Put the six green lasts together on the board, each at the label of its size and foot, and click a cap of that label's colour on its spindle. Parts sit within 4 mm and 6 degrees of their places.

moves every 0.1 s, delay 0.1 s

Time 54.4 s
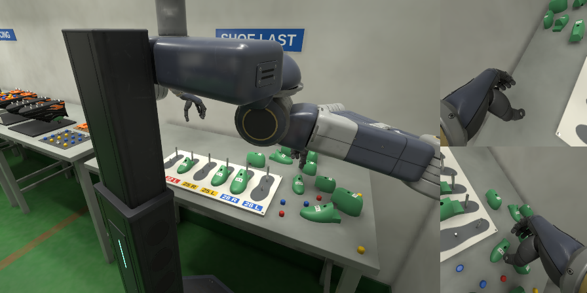C527 R570601434499600500495500600053t515513624i521581626m504581625r488581622l473583609e589546332 L468593524500600500412500452064t515492624i521413626m504414625r488413622l472411609e382556470

R549505497500529499500
R545509497500527500500
R534514498500518500500
R522517499500509499500
R510514499
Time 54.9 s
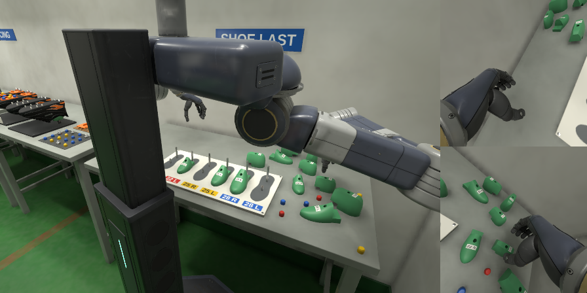C527 R596607434499600500544501590053t515513624i521581626m504581625r488581622l473583609e588550331 L468593524500600500412500452064t515492624i521413626m504414625r488413622l472411609e382556470

R503509499
R500505499500500500500
hold
hold
hold
R499505499e500501501
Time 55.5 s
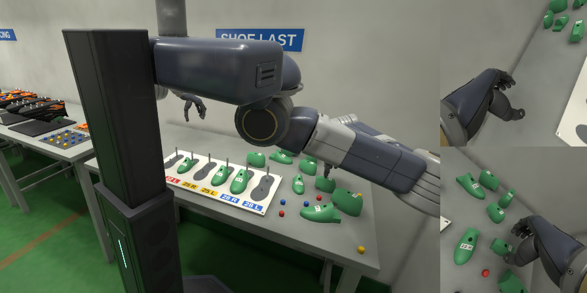C527 R598611434500600500545501589053t515513624i521581626m504581625r488581622l473583609e588553332 L468593524500600500412500452064t515492624i521413626m504414625r488413622l472411609e382556470

R499511499e499504501
R499518499e497511501
R498523499e496514501
R499524499501501499500e496514501
R500522499t500504500i500496500m500496500r500496500l500495500
